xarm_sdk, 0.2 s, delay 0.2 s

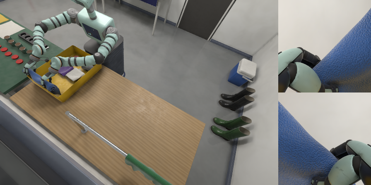R 740 -97 957, 37 -1 -93, 93 -2 37, 19, tips 13 23 104, 17 55 105, 4 55 105. L 745 82 957, 38 -1 -93, -93 2 -38, 21, tips 13 -22 105, 18 -55 105, 4 -55 105. Base. Camera 910 901 1832, -49 -19 -85, -51 86 10
right.set_servo_cartesian([740.2, -97.2, 956.7, 158.0, 0.0, 88.6])
right.set_gripper_position(204)
right.move_thumb(13.1, 23.1, 104.2)
right.move_index(17.3, 54.9, 105.1)
right.move_middle(3.5, 55.3, 105.4)
left.set_servo_cartesian([744.9, 81.7, 956.7, -157.9, -0.1, -91.6])
left.set_gripper_position(221)
left.move_thumb(13.1, -21.6, 105.0)
left.move_index(17.8, -55.4, 105.1)
left.move_middle(3.7, -54.9, 105.1)
base.move(0.0, 0.0, 0.0)

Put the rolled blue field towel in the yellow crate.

right.set_servo_cartesian([730.4, -96.8, 936.6, 155.6, 0.0, 88.6])
right.set_gripper_position(181)
right.move_thumb(12.9, 24.6, 103.9)
right.move_index(17.3, 53.7, 104.8)
right.move_middle(3.5, 55.0, 105.6)
left.set_servo_cartesian([735.3, 81.9, 935.9, -155.4, -0.2, -91.5])
left.set_gripper_position(192)
left.move_thumb(13.2, -23.5, 104.6)
left.move_index(17.7, -54.3, 104.7)
left.move_middle(3.7, -54.2, 104.9)
base.move(0.1, -0.3, 0.0)
